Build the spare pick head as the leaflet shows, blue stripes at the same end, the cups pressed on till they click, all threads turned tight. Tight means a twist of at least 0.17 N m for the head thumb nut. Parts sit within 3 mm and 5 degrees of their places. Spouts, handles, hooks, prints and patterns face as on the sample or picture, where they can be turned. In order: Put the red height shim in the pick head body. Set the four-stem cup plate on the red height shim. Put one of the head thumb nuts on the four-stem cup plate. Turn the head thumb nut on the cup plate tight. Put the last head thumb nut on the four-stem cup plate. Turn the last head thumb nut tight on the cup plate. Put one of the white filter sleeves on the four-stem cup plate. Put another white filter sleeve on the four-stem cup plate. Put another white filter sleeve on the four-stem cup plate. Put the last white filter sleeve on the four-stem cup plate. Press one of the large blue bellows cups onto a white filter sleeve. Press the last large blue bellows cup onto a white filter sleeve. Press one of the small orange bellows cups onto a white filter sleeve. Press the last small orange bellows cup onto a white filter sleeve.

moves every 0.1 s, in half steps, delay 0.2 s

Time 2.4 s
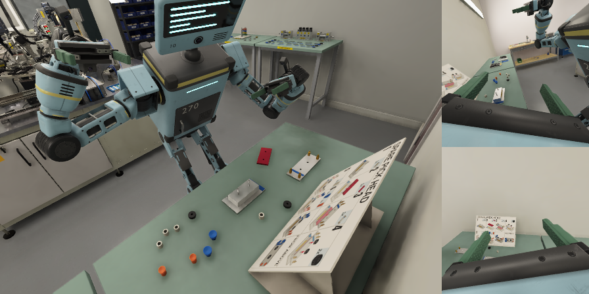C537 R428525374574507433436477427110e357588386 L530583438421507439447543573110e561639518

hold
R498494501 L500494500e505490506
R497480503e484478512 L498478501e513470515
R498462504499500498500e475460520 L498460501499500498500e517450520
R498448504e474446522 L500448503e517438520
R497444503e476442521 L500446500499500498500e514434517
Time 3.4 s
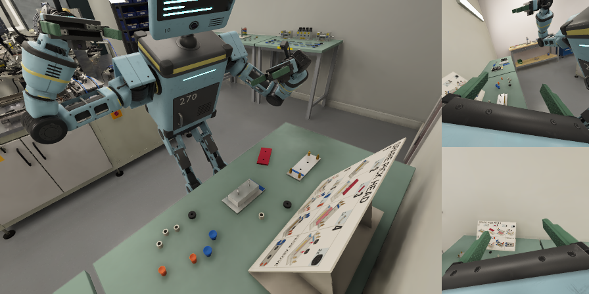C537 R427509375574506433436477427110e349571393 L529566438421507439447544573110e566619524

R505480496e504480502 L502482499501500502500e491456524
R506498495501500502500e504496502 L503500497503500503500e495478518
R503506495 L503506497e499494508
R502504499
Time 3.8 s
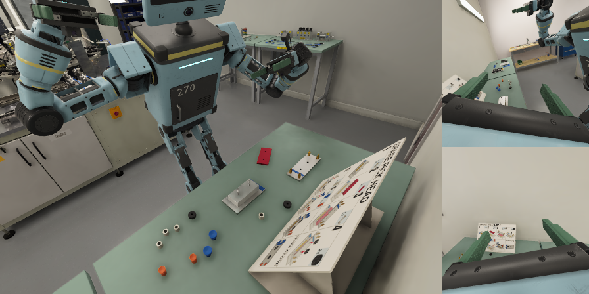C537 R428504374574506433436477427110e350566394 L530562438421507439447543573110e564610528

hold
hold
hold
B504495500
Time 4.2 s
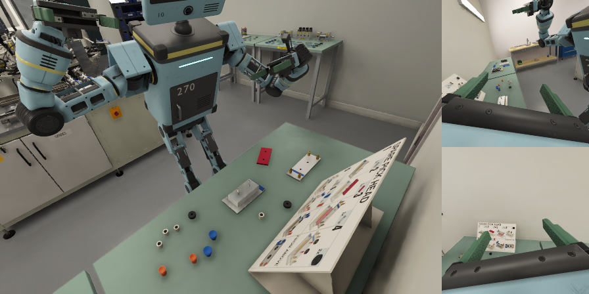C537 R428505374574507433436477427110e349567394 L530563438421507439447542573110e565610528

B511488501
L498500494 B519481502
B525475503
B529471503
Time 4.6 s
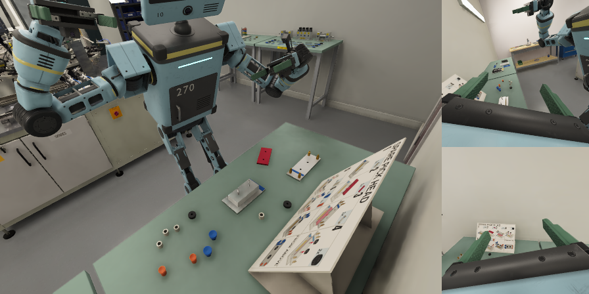C537 R427505366574506434436477426110e349567387 L529562431422507438446543573110e564610522

B531468504
B532468504
B530470503
B526473502
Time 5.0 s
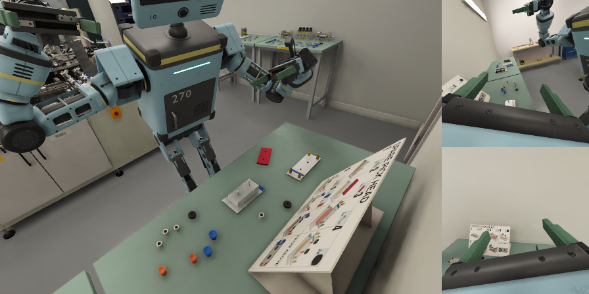C537 R427505348575507434437477426110e348567367 L528563414422507438446542572110e562610505

B521478502
B515484502
B508491501
hold
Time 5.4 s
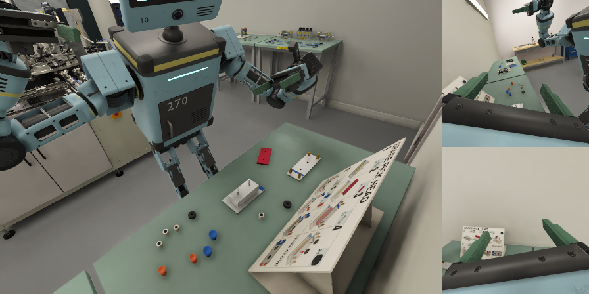C537 R426505334576507435438477425110e348567353 L527563400423507437445542572110e560610491

hold
hold
hold
hold
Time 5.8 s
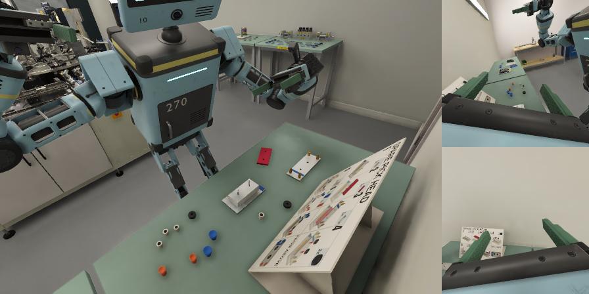C537 R426505334576506435438477425110e348567352 L527562400423507437445543572110e560610491

hold
hold
hold
R502514499501498502500 L507508505504496499500
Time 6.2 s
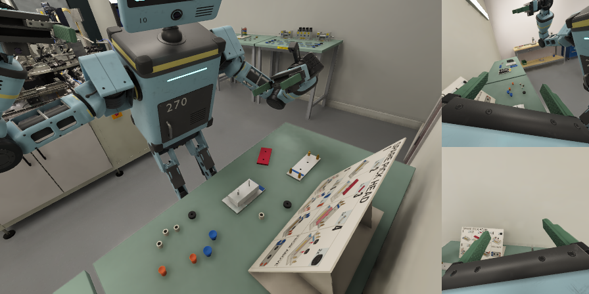C537 R426505334576507435438477425110e348567352 L527563400423507437445542572110e560610491

R502532496504494502500 L515518514509492498500
R502552493507490502500 L525528523511488498500
R502570493510486505500 L535538531516484497500
R503586492511482506500 L543548537521480497500
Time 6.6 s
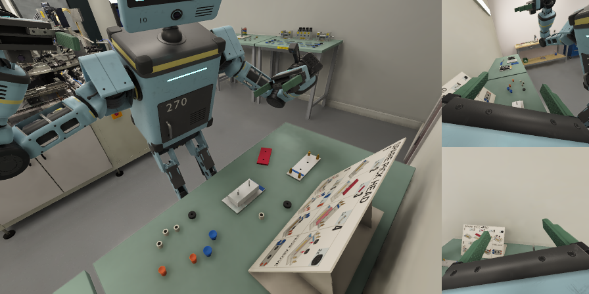C537 R427512333578509439441478422110e353575349 L530566403426511433442539571110e561610497

R504598489512480508500 L548554543526478496500
R504602489514480509500 L549556544527478498500
R504602489514480509500 L549556544526478499500
R504602489514480509500 L549558544526476499500
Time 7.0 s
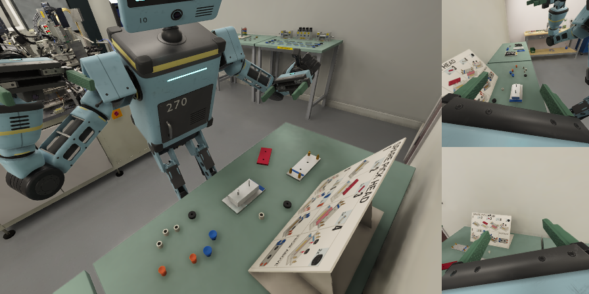C537 R427532331586518452455483412110e364598352 L540578412438526426431528567110e561607515

R504604489512480511500 L549558544527476500500
R504604489512478511500e525566547 L549558544527476500500
R505602488512478511500e516556549 L552556545525476502500
R506602489511480512500e482540555 L552558545527478503500
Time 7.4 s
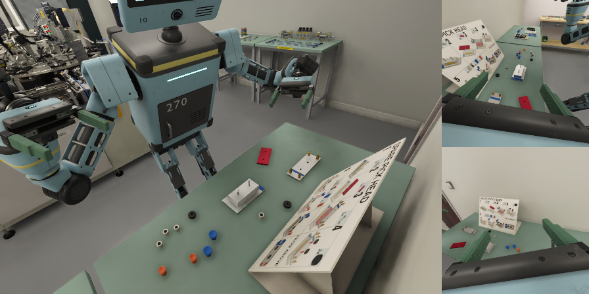C537 R428558328591529471473489404110e370615362 L552592423454543422418514556110e559601531

R504604489509480513500e472530553 L551556543525478505500
R504604489509480513500 L540548537522480504500
R504602489508480512500 L531534526515486502500
R504602489508480512500e482512531 L519522515510492502500
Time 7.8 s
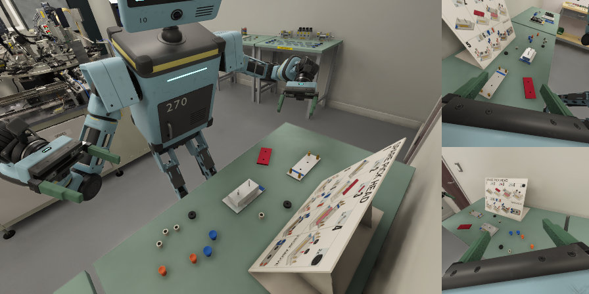C537 R429578326591538486487494401110e367622373 L561602431463554424411503545110e557595541

R504598489509480513500e469500525 L511512509507496502500
R503582492506484510500 L504504505503498500500
R502562493505488509500
R502540496502492506500
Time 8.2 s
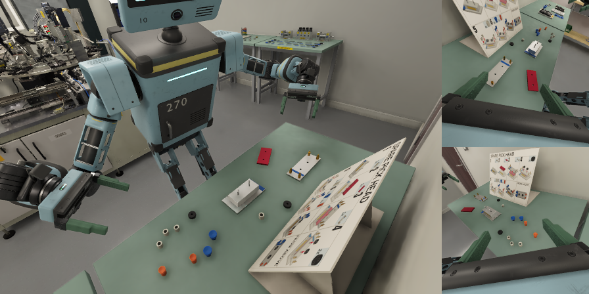C537 R430599323589546501502499400110e363624379 L564605433466557425409500542110e556594543

R500520497501496504500
R500508500
R500502500
hold
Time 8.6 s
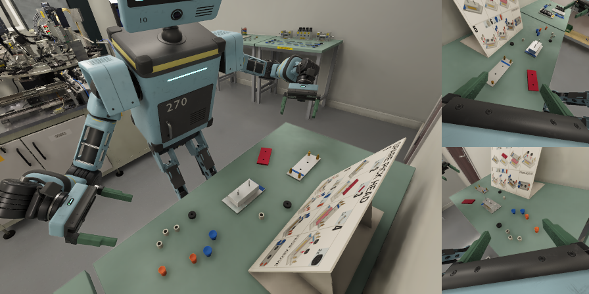C537 R431605323587548506506500400110e363624379 L564605433466557425409500542110e556594543

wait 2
L490510495500500500460
L476522491500500500460
L461536486502498499460
L447548482506496498471
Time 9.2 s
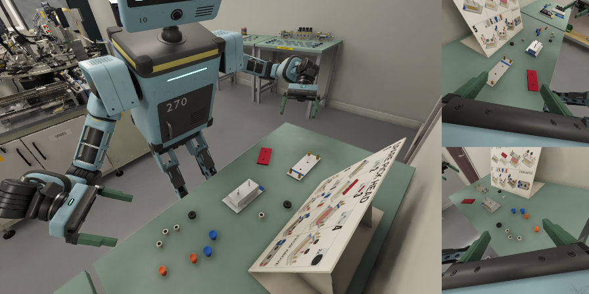C537 R431605323587549505506500400110e363624379 L563607432466557425409500542099e555595543

L436560479509492498500e488524495
L428568475509492498500
L425570472507492496500
L427568474507492496500
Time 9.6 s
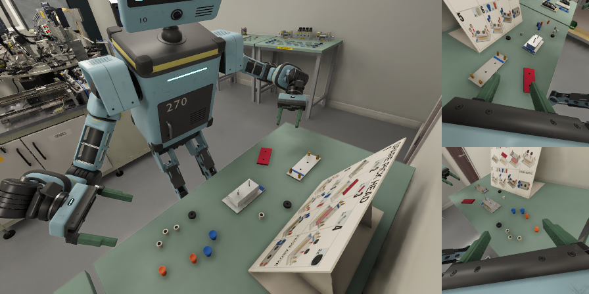C537 R431605323587549505506500400110e363624379 L550618428470561427407499538062e553600542

L439556479507494496500
L454542484506496498500
L472528490504496499500
L485516495
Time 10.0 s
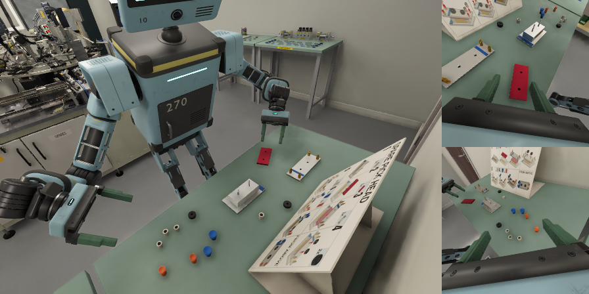C537 R431605323587549505506500400110e363624379 L536631423475565429406500533062e548610537

hold
hold
hold
hold
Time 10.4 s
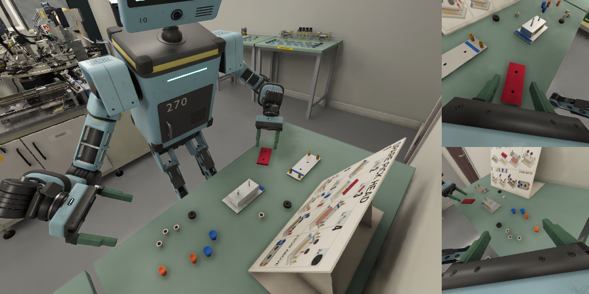C537 R431605323587549505506500400110e363624379 L533634422476566429405500532062e547612536

hold
L496512490
L491524481
L491530481500502500500
L494528484
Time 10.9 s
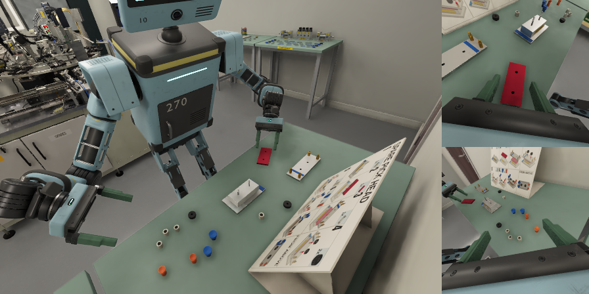C537 R431605323587549505506500400110e363624379 L532637420476567429405500532062e545615534

L496520490
L498510494
hold
L500502500
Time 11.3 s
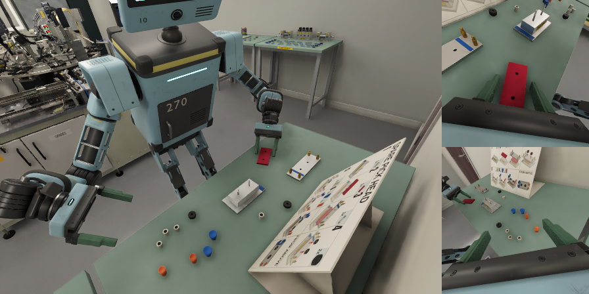C537 R431605323587549505506500400110e363624379 L531641418475566430406500533062e544617532

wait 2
L500500500500500500460
L500500500500500500460
L500500500500500500460
L500500500500500500460
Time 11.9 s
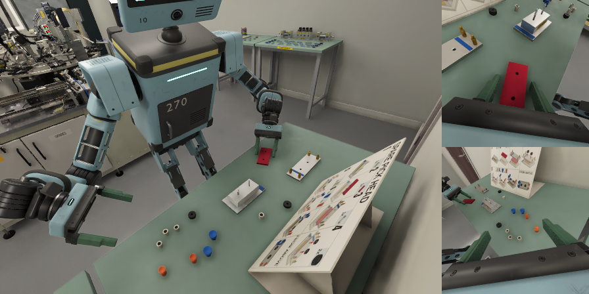C537 R431605323587549505506500400110e363624379 L531642417475567430406500533047e544617532

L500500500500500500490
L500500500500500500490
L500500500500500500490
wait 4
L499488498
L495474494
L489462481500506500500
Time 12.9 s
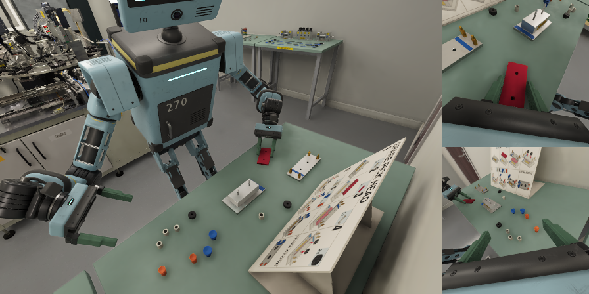C537 R431605323587549505506500400110e363624379 L531641417475567430406500533046e544617532

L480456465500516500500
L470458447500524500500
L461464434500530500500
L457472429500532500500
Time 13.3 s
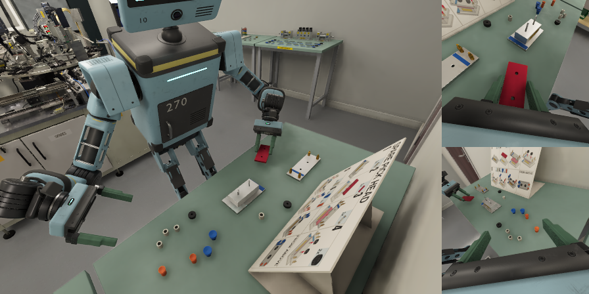C537 R431605323587549505506500400110e363624379 L527632410468567433410500543046e548619520

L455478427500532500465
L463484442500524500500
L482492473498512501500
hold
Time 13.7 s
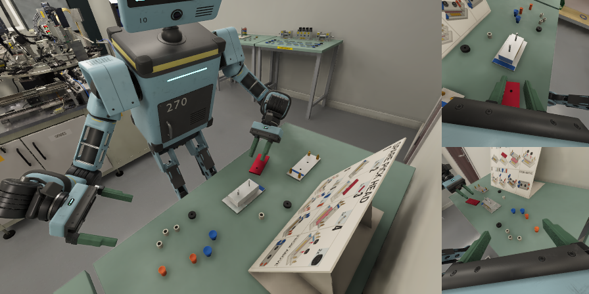C537 R431605323587549505506500400110e363624379 L518627395454567441421500562022e551620498

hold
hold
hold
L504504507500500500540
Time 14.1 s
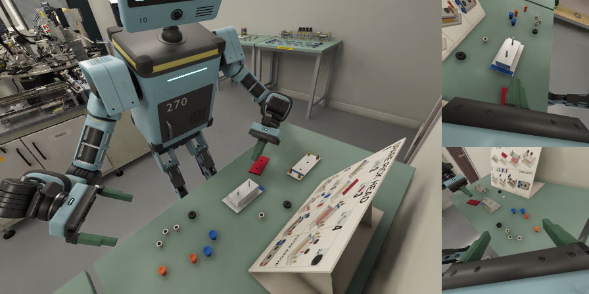C537 R431605323587549505506500400110e363624379 L517627395453566442422500563000e551620497

L509510516500500500540
L514514525500496500540
L518516532500490500540
L517520535498484501533
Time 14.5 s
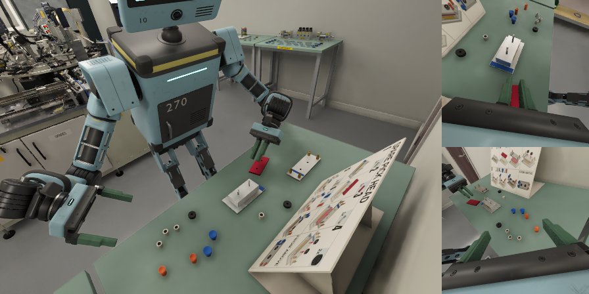C537 R431605323587549505506500400110e363624379 L519629398454566441421500562029e551620502

L518518532498480501500
L517516528498480501500
L513512521498484501500
L508508512500490500500
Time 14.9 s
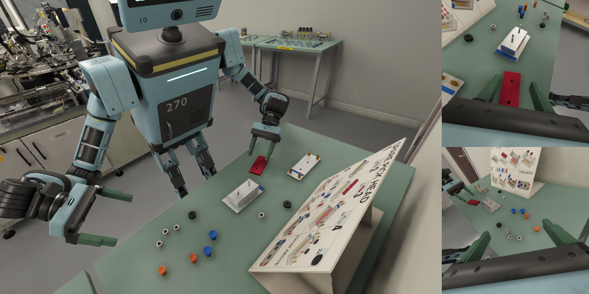C537 R431605323587548505506500400110e363624379 L523633405462565435414500551062e549620514

L505504506500494500500
hold
hold
hold
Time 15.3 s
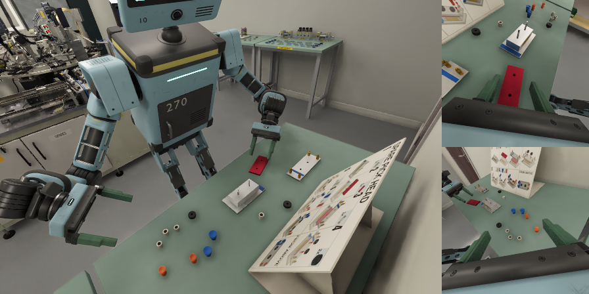C537 R431605323587548505506500400110e363624379 L524634407465565433411500546062e548620517

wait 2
L500514494500504500500
L501528492500506500500
L498534489500506500500
L497530487
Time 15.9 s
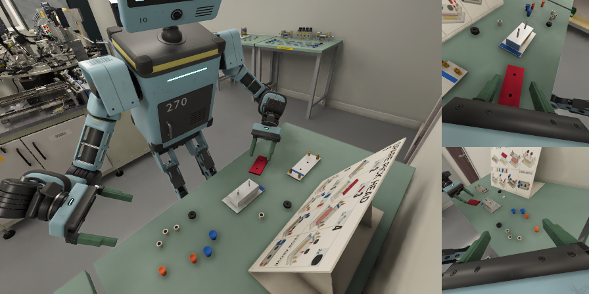C537 R431605323587549505506500400110e363624379 L524637406463565433412500548062e547621517

L496520490
L498512494
hold
hold
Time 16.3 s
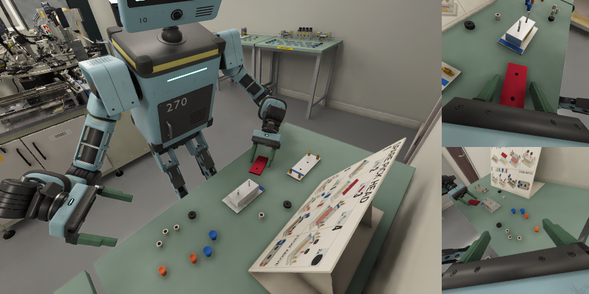C537 R431605323587549505506500400110e363624379 L523642404462565434413500549062e546622515

hold
L500500500500500500460
L500500500500500500460
L500500500500500500460
L500500500500500500490
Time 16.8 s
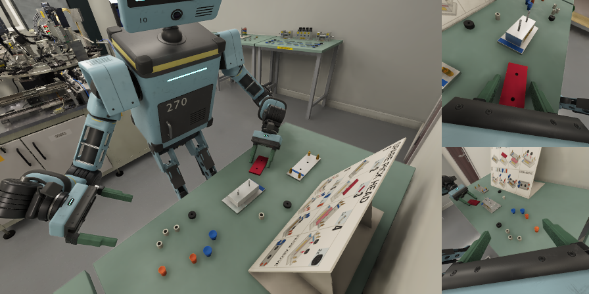C537 R431605323587549505506500400110e363624379 L523642404462565434413500549047e546623515

L500500500500500500490
L500500500500500500490
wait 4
L500488500
L499476498500502500500
L494460490499506498500
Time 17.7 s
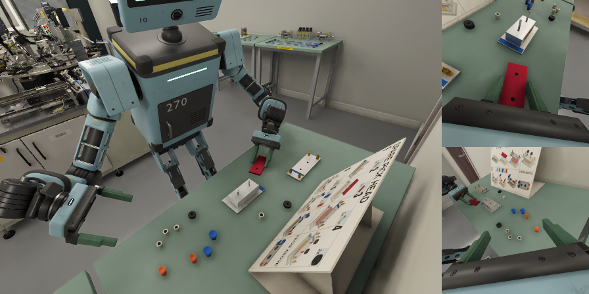C537 R431605323587549505506500400110e363624379 L523641404462565434413500549046e546622515

L486450481500512500500
L477450464500518500500
L469454450500524500500
L462462441500528500500
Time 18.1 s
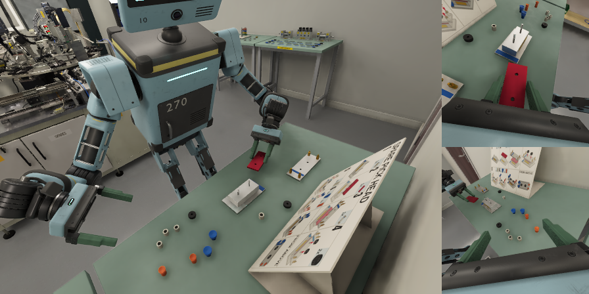C537 R431605323587549505506500400110e363624379 L520631399457565437418500557046e550621506

L460472439500528500500
L467482450500522500500
L476488463500516500500
L485492476500510500500
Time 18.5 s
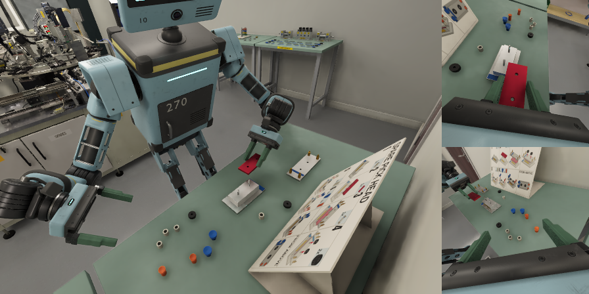C537 R431605323587549505506500400110e363624379 L512625387446565447430500572046e551619486

L491496487
L498498494498502501500
hold
hold
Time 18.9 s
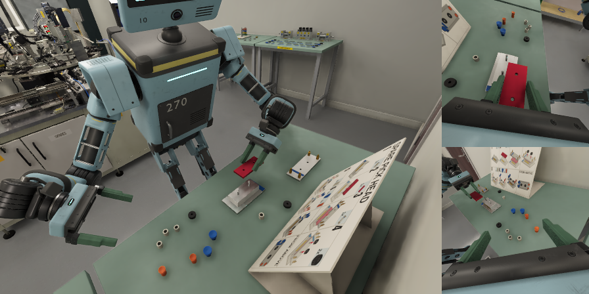C537 R431605323587549505506500400110e363624379 L510624383443565450434500575046e550618481

hold
hold
L496500490
L492500478
L486500462
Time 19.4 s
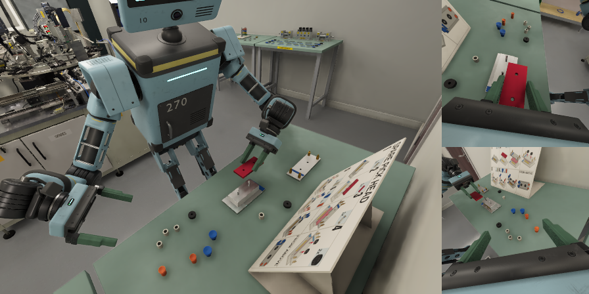C537 R431605323587549505506500400110e363624379 L510624383443565450434500575046e550618480

L482500452499498498500
L481500448
L482500449
L486504462
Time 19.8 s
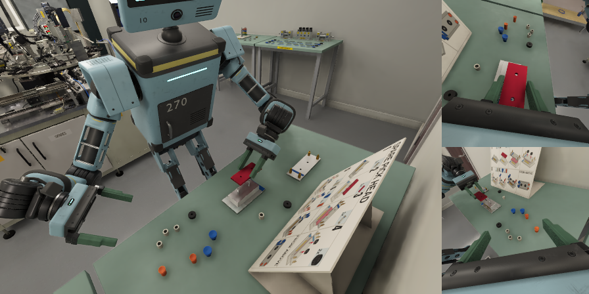C537 R431605323587549505506500400110e363624379 L506624373443565449434500575046e547617471

L490508477
L496510490e488506492
L500510497
L500512500
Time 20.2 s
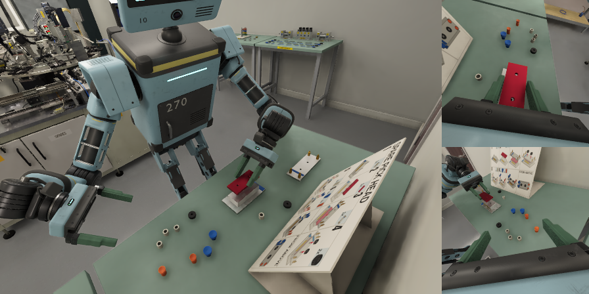C537 R431605323587549505506500400110e363624379 L504626367443565449433501575046e544617466

L500510500
L500512500
L500512500
L500508500
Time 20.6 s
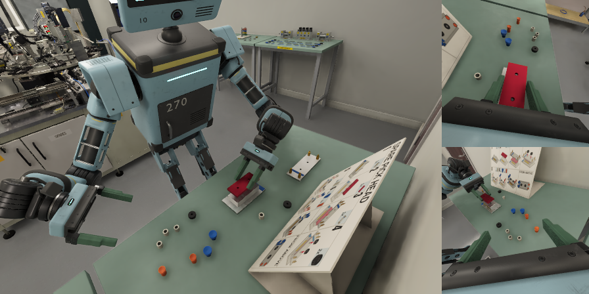C537 R431605323587549505506500400110e363624379 L504629367444565449433501575046e544618467

hold
hold
L501508502
L501516502
L500520500
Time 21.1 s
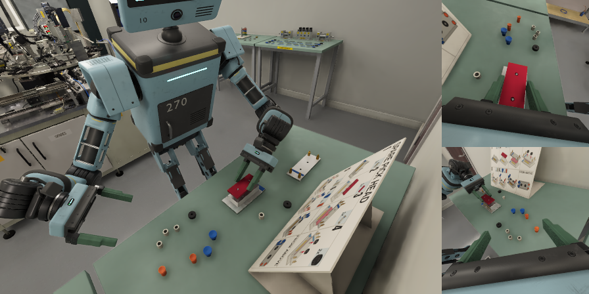C537 R431605323587549505506500400110e363624379 L504630367444565449433501575046e543619467

L500518500
L500512500
L500508500
hold
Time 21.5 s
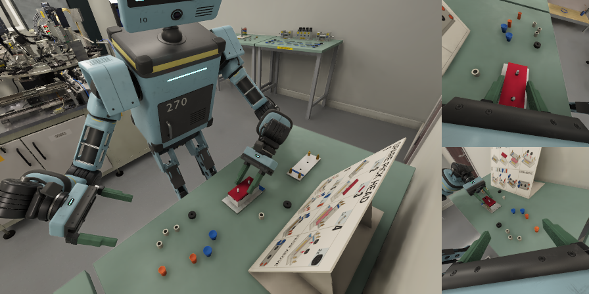C537 R431605323587549505506500400110e363624379 L504634367444565449433501575046e543620468

hold
L500502500502500499514
hold
L500502500500500500500
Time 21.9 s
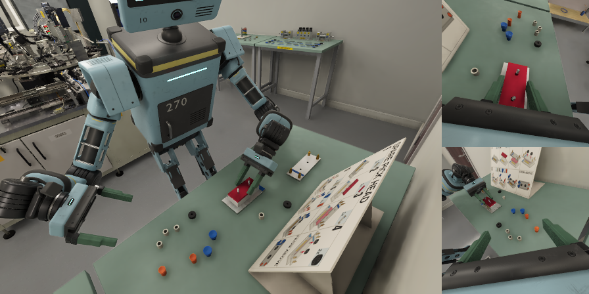C537 R431605323587549505506500400110e363624379 L504634367444565449433501575046e542620468

hold
hold
hold
L501486502500500500507
L507472502500496500500
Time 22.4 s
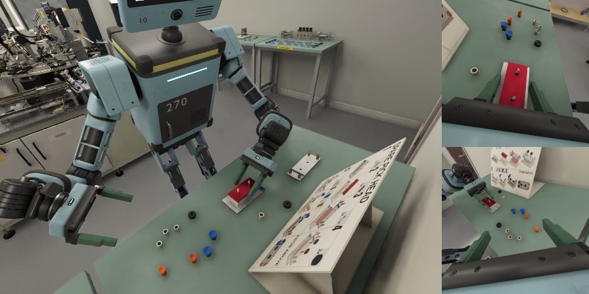C537 R431605323587549505506500400110e363624379 L504635367444565449433500575060e542620468

L521466509502478499500
L534468515503454497500
L547474520503432497500e494524545
L557482522503418497500e479532540
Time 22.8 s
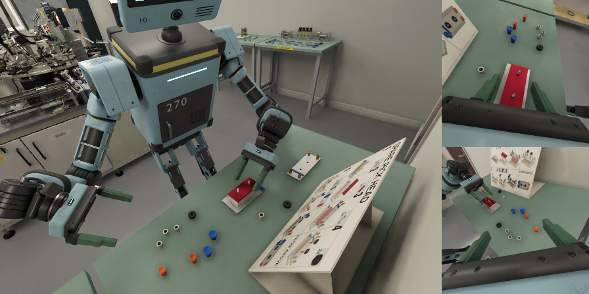C537 R431605323587549505506500400110e363624379 L508628369454566441421500562067e545620472

L561488524504412499500e466534525
L561492524504412499500
L548496522506426500500
L536498517504444502500e506492489
